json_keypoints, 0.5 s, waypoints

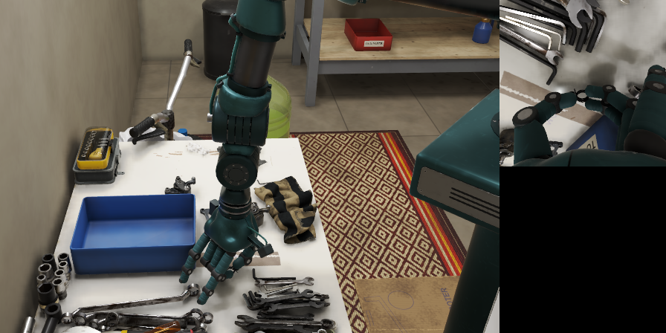R 427 320 17, 1 7 -100, 18 98 7, 10, tips 0 -18 129, 35 91 139, 12 11 131, -12 11 131, -35 86 141. Camera -142 942 824, 54 -64 -55, -76 -65 2
{"arm": {"points": [424.9, 311.8, 136.4, 423.8, 305.2, 15.6, 429.2, 334.9, 17.8], "thumb": [0.0, -17.8, 128.6], "index": [34.5, 91.0, 138.7], "middle": [11.5, 10.9, 131.0], "ring": [-11.5, 10.5, 130.6], "little": [-34.5, 85.6, 140.9]}}

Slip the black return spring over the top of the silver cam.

{"arm": {"points": [436.4, 285.5, 205.6, 435.9, 282.3, 85.3, 444.9, 300.1, 86.4], "thumb": [0.0, -13.2, 126.2], "index": [34.5, 90.9, 139.0], "middle": [11.5, 7.1, 129.3], "ring": [-11.5, 8.0, 129.4], "little": [-34.5, 83.3, 142.8]}}
